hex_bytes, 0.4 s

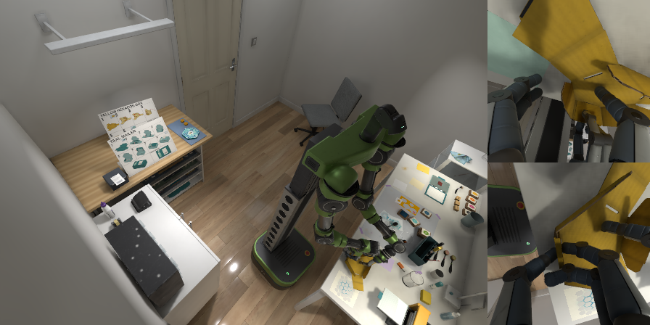R 860 1490 501, 14 98 -13, 73 -19 -66, 0, tips 0 -22 144, 12 -3 137, -12 -21 106. L 953 1495 518, -42 86 28, -43 9 -90, 80, tips 0 49 146, 12 -48 147, -12 -48 147. Base. Camera 2278, 7 76 65, 100 -10 0

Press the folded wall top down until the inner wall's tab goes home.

8018177A8800800800FFF8008008008008008008008008007FA8017FF800800800580800800800800800800800800800800800800
